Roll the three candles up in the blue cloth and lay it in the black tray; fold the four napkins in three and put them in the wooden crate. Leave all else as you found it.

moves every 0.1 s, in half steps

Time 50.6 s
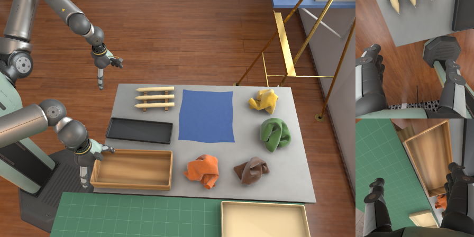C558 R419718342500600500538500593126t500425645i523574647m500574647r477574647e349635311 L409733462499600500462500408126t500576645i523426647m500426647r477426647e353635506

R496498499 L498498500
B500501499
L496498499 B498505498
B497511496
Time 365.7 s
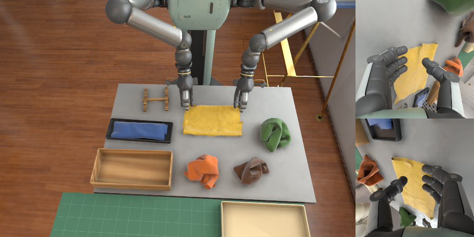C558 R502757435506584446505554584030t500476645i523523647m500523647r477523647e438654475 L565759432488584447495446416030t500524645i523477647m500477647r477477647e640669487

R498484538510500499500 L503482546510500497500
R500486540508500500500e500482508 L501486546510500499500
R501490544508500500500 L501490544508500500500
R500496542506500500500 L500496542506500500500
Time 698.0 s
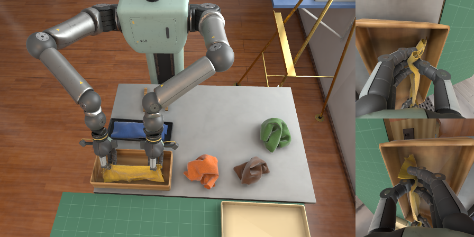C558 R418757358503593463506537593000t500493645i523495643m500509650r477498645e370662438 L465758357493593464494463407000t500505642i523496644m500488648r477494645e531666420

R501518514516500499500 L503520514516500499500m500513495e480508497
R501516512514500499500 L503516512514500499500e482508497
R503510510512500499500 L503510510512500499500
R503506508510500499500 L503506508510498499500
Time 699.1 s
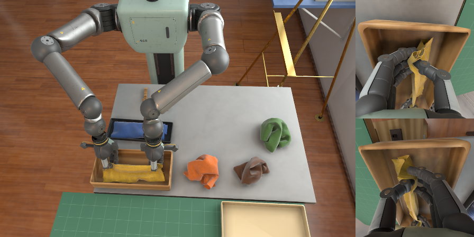C558 R418761361504597476506524597000t500493645i523495643m500509650r477498645e374664435 L465762360494597476494476403000t500505642i523496644m500488648r477494645e527668419

R502498502 L506498502
hold
hold
hold
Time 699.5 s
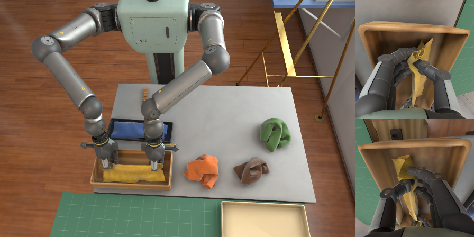C558 R418761361504597476506524597000t500493645i523495643m500509650r477498645e374664435 L466762360494597476494476403000t500505642i523496644m500488648r477494645e527668419

R498504502506500500500 L500504504506500502500
R498510504512500499500 L500510506512500501500
R498512504514502499500 L500514504514502499500
R498512504512502499500 L500512504512502499500
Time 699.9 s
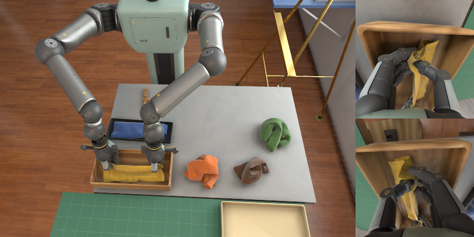C558 R418763361504599484506516598000t500493645i523495643m500509650r477498645e377666433 L465765360494599484493484402000t500505642i523496644m500488648r477494645e524670419

R500506504508500499500 L498506504508500499500
R500500504 L500500504
hold
hold
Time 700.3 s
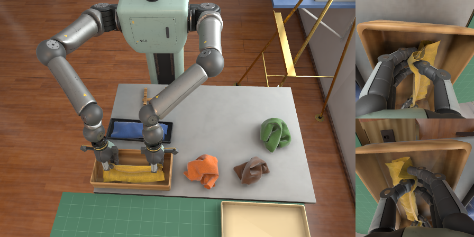C558 R418764362504599486506514599000t500493645i523495643m500509650r477498645e378667433 L465765361494599487493486401000t500505642i523496644m500488648r477494645e523671418

hold
R500498500
Rt500516492 L502498500
R502496500t500511494i500504501m500487494r500500499 Lt500495497i500500501m500510496r500501499
R502496498t500506498i500507503m500491496r500504501 L502496500t500502501i500496502m500505498r500497501
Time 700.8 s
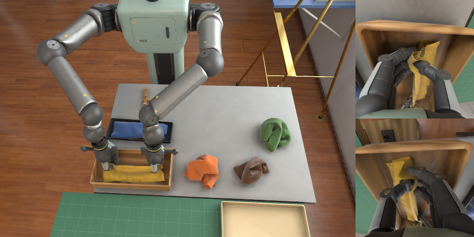C558 R418764361504599486506514599000t500493645i523495643m500510650r477498645e379667432 L465765360494599487493486401000t500505642i523496644m500488648r477494645e522671418

R502496498502500500500t500497500i500513504m500498497r500510502 L502496498t500510503i500490502m500498499r500492502
R502496498t500499500i500508503m500495497r500506502 L500496498502500500500t500508503i500493502m500501499r500495502
R502496498t500496500i500508501m500498496r500508501 L500496498t500510502i500493501m500497499r500493501
R500494500t500498500i500502500m500497497r500502500 L500494500t500504501i500498500m500499500r500498500
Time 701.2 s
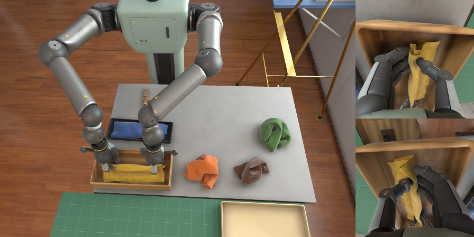C558 R418764360504599487506513599000t500491645i523505647m500509648r477506647e380667432 L465765360494599488493487401007t500512644i523488647m500488647r477489647e521671418

R500488502t500495500i500505500m500501497r500505500 L502488502t500505500i500496500m500496500r500496500
R500480504498500500500t500497500i500502500m500500499r500502500 L500480504498500500500t500501500i500499500m500498500r500499500
R501476508496500500500t500495500i500505500m500504500r500505500 L501476508496498500500t500504500i500495500m500495500r500496500
R501474512494500500500t500494500i500507500m500507501r500507500 L501474510494500500500t500506500i500494500m500494500r500494500
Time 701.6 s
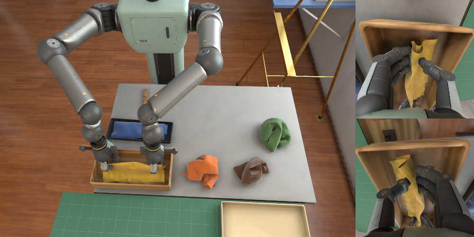C558 R418760361504599486506514599005t500487645i523510646m500509645r477510647e379665433 L465762360494599486494486401015t500517645i523485647m500484646r477485647e522669419

R503474514494500500500t500491500i500510500m500510501r500510500 L503476514494500500500t500506500i500494500r500494500
R503476514494500500500t500499500i500502500m500502501r500501500 L503476514494500500500t500501500i500499500m500499500r500499500
R503480514494500500500t500498500i500502500m500502501r500502500 L503478514494500500500t500503500i500498500m500498500r500498500
R501480512494500500500t500496500i500504500m500504500r500504500 L501482512494500500500i500498500r500498500
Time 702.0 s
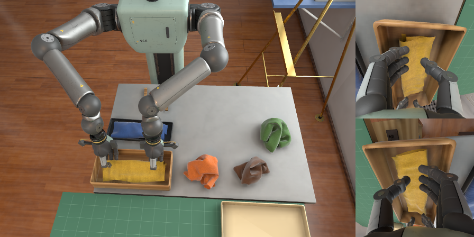C558 R418756363504598481506519598016t500482645i523516646m500516647r477516647e375662436 L465757362494598482494481402023t500521645i523480647m500480646r477480647e526666420

R501484510496500500500t500494500i500506500m500506500r500506500 L501486512496500500500
R503490508498500500500 L503488508496500500500
R502494504
hold
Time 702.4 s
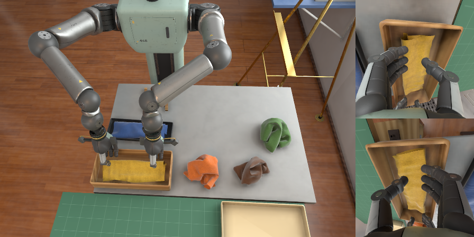C558 R418753364504598479506521598027t500477645i523522646m500521647r477521647e373660437 L465755363494598479494478403027t500523645i523478647m500479647r477478647e528664420

hold
hold
hold
hold
R500488504498500500500 L500490504m500499500
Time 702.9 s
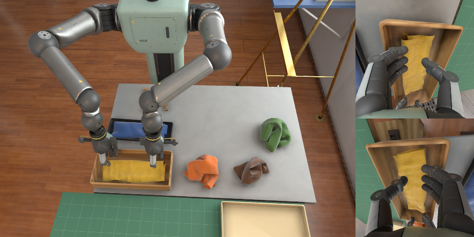C558 R418753364504598479506521598028t500476645i523522647m500522647r477522647e373660437 L465755363494598479494479403027t500523645i523478647m500479647r477478647e528664420

R501478508494500500500m500501500r500501500 L500480506498500500500t500501500r500499500
R501466510492500501500 L501468508496500500500
R503458514492500501500t500499500i500501500m500501500e491478515 L503462510494500502500i500499500m500499500
R503452514490500501500e491472519 L506456508494500502500
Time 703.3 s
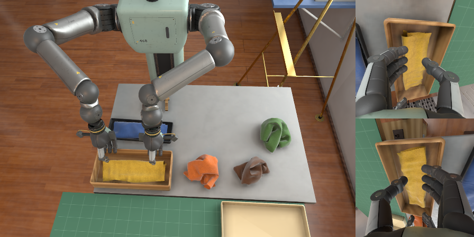C558 R418746366504596473506527596029t500476645i523522647m500522647r477523647e370657440 L465748364493597476494475403029t500524645i523478647m500477647r477477647e530661421

R505452516488498501500i500501500m500501500r500501500 L512458505494500500500t500501500i500499500m500499500r500499500
R511458515492496493500t500499500i500501500 L522464503i500499500
R513466517495494484500i500501500m500501500 L534472498t500501500i500499500m500499500r500499500
R517474517497492478500t500498500i500502500m500502500r500502500 L544480491t500501500i500499500r500499500e526488506
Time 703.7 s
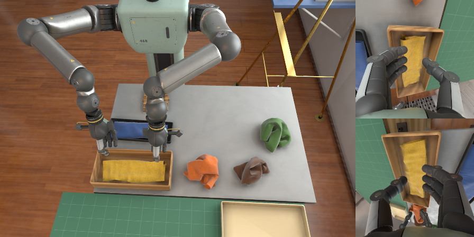C558 R420737369512594468505532595031t500475645i523523647m500523647r477523647e364653445 L471741364493596474494473404031t500525645i523477647m500477647r477477647e535657423

R519476517496492476500t500499500i500501500m500501500r500501500 L551484489502500500500t500501500i500499500m500499500e528490506
R521478517496492476500t500498500i500502500m500502500r500502500 L553486489504500500500t500501500i500499500m500499500r500499500e528494506
R523480519496492476500i500501500m500501500r500501500 L555488488t500501500i500499500m500499500
R521480517497492478500t500498500i500502500m500502500r500502500 L551488489502500500500t500501500i500499500m500499500r500499500
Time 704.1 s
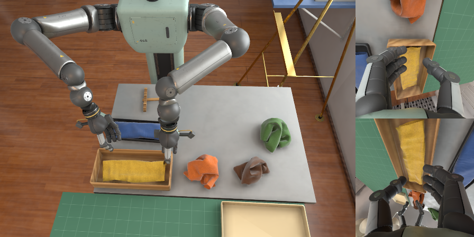C558 R425733372530589466506534594034t500473645i523525647m500525647r477525647e355656451 L482738361493597476494475403033t500526645i523476647m500476647r477476647e543655425

R517482515497494480500t500499500i500501500m500501500r500501500 L546488491502500500500
R513486513497494484500t500498500i500502500m500502500r500502500 L534490494
R511490509497496490500 L524494496
R506494506500498494500 L514496499
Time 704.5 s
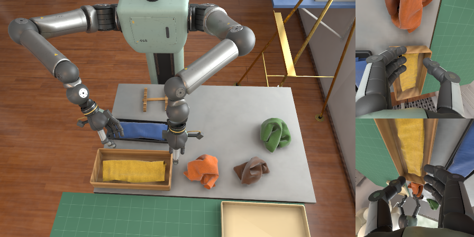C558 R428730374540585466506535594038t500472645i523527647m500527647r477527647e349659455 L489737359493597476494476403034t500526645i523475647m500475647r477475647e547654426

hold
R500498500500500500500
hold
hold
hold
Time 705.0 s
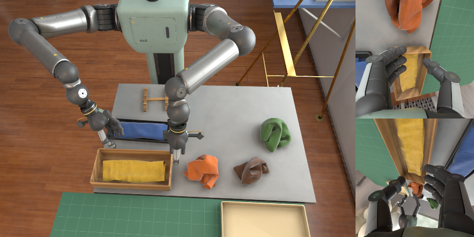C558 R428730374540585466506535594039t500471645i523527647m500527647r477527647e349660455 L489737359493597476494476403034t500526645i523475647m500475647r477475647e548654426

L506498502t500502500i500498500m500498500r500498500
L512498503t500501500i500499500m500499500r500499500
L520498503t500504500i500496500m500496500r500496500
L524498504498500498500t500501500i500499500m500499500r500499500
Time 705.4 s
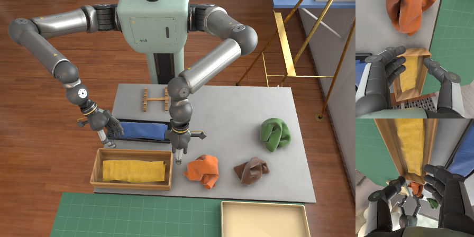C558 R428730374540585466506535594039t500471645i523527647m500527647r477527647e349660455 L492737359493597476494476403038t500528645i523473647m500473647r477473647e549654427

L530498504t500504500i500496500m500496500r500496500
L532498504498498498500t500501500i500499500m500499500r500499500
L532498504t500504500i500496500m500496500r500496500
L530500504t500501500i500499500m500499500r500499500
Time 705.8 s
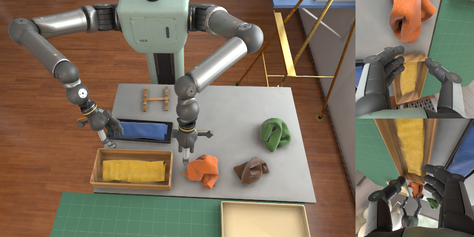C558 R428730374540585466506535594039t500471645i523527647m500527647r477527647e349660455 L498737360495597475494474403043t500531645i523470647m500470647r477470647e554654428

L532498504498500498500t500504500i500496500m500496500r500496500
L532498504t500501500i500499500m500499500r500499500
L532498504498500498500t500504500i500496500m500496500r500496500
L536502504498500498500t500501500i500499500m500499500r500499500
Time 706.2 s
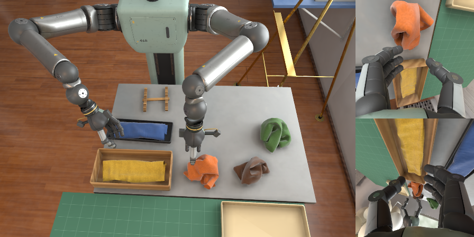C558 R428730374540585466506535594039t500471645i523527647m500527647r477527647e349660455 L505737360496596473494473404048t500533645i523467647m500467647r477467647e559654430

L545508507498500498500t500504500i500496500m500496500r500496500
L555518509496498498500t500501500i500499500m500499500r500499500e535506516
L559528506494498498500t500505500i500496500m500496500r500496500
L555536507496500498500t500507500i500494500m500494500r500494500
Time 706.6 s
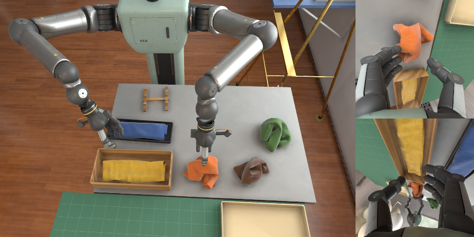C558 R428730374540585466506535594039t500471645i523527647m500527647r477527647e349660455 L517742361497595470494470405054t500536645i523465647m500465647r477465647e568656434

L534550500498500498500t500510500i500491500m500491500r500491500
L516560495t500512500i500489500m500489500r500489500
L504554494m500491500
L502536496
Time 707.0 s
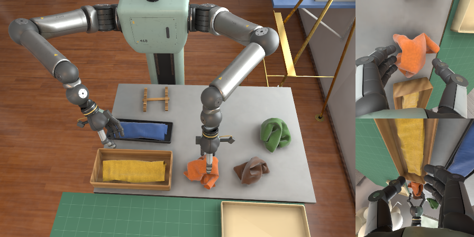C558 R428730374540585466506535594039t500471645i523527647m500527647r477527647e349660455 L520753359498595470494470405076t500547645i523454647m500453647r477454647e571662433

R500498504 L500516500
L500504502
hold
hold
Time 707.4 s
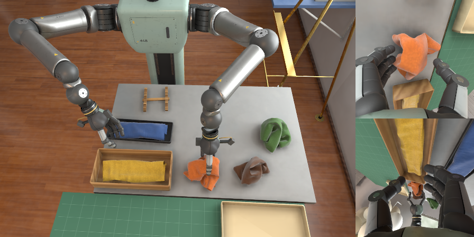C558 R428730374540585466506535594039t500471645i523527647m500527647r477527647e349660455 L520755359498595470494470405079t500549645i523453647m500452647r477453647e571663433

hold
hold
hold
L498496502
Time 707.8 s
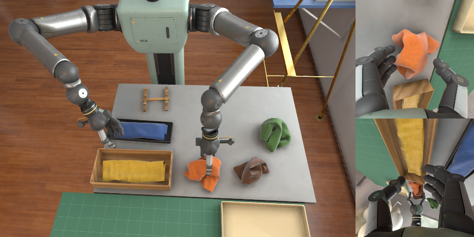C558 R428730374540585466506535594039t500471645i523527647m500527647r477527647e349660455 L520755359498595470494470405079t500549645i523453647m500452647r477453647e571663433

hold
hold
hold
L500502502t500496500i500503500m500503500r500503500
L502506502t500494500i500504500m500504500r500504500
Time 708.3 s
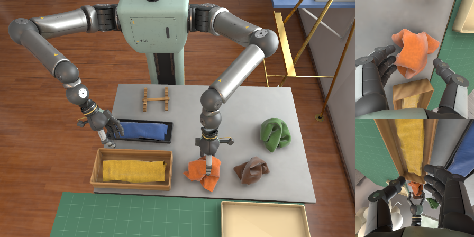C558 R428730374540585466506535594039t500471645i523527647m500527647r477527647e349660455 L520755359498595470494470405077t500548645i523454647m500453647r477454647e570663432

L502508502t500495500i500504500m500504500
L502508500i500504500m500505500r500504500
L502508500t500498500i500504500m500505500r500504500
L502508502t500496500i500505500m500505500r500505500
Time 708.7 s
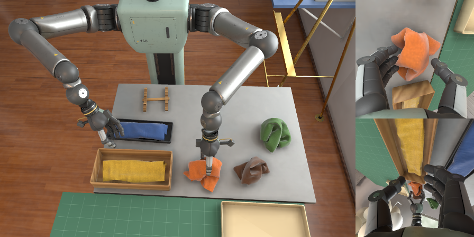C558 R428730374540585466506535594039t500471645i523527647m500527647r477527647e349660455 L520757359498595470494470405067t500544645i523459647m500459647r477459647e570664432

L502508502i500505500m500505500r500505500
L502508502t500496500i500505500m500505500r500505500
L502506502498500498500t500495500i500505500m500505500r500505500
L502506500t500495500i500505500m500505500r500505500
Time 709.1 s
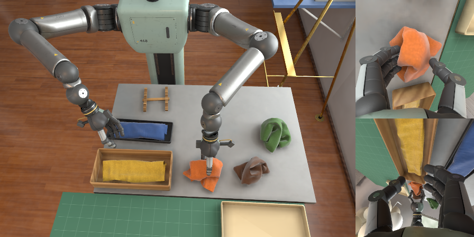C558 R428730374540585466506535594039t500471645i523527647m500527647r477527647e349660455 L521759359498595469494469405057t500539645i523464647m500464647r477464647e570665432

L502508500t500495500i500505500m500505500r500506500
L502506502t500495500i500505500m500505500r500506500
L502504502t500495500i500506500m500505500r500506500
L500500502t500494500i500506500m500506500r500506500
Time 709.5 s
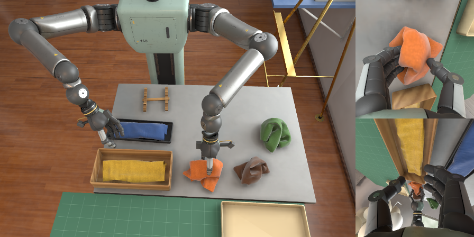C558 R428730374540585466506535594039t500471645i523527647m500527647r477527647e349660455 L521761358499595469494469405046t500534645i523470647m500470647r477471647e570666432

Lt500494500i500506500m500506500r500506500
Lt500494500i500506500m500506500r500506500
L500498502t500494500i500506500m500506500r500506500
Lt500494500i500506500m500506500r500506500
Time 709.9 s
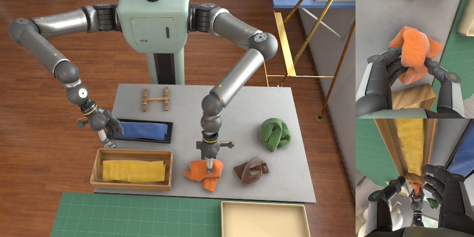C558 R428730374540585466506535594039t500471645i523527647m500527647r477527647e349660455 L521760358499595469494469405033t500527645i523478647m500477647r477478647e570666432

Lt500494500i500506500m500506500r500506500
Lt500494500i500506500m500506500r500506500
Lt500494500i500506500m500506500r500506500
Lt500494500i500506500m500506500r500506500
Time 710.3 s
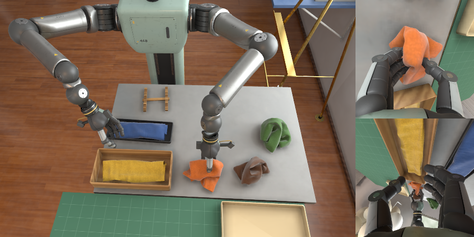C558 R428730374540585466506535594039t500471645i523527647m500527647r477527647e349660455 L521760358499595469494469405019t500521645i523484647m500484647r477485647e570666432

Lt500494499i500506499m500506499r500506499
Lt500494499i500506499m500506499r500507499
Lt500494500i500506500m500506500r500506500
Lt500495500i500505500r500505500
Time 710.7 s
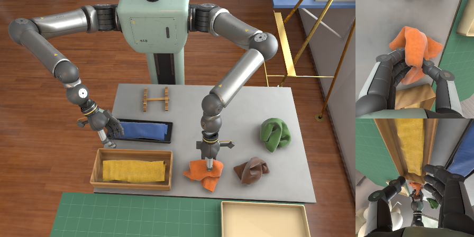C558 R428730374540585466506535594039t500471645i523527647m500527647r477527647e349660455 L521760358499595469494469405006t500514645i523491647m500490647r477492647e570666432

Lt500495500i500505500m500505500r500505500
Lt500495500i500506500m500506500r500506500
Lt500495500i500505500m500506500r500505500
Lt500495500i500505500m500506500r500504500
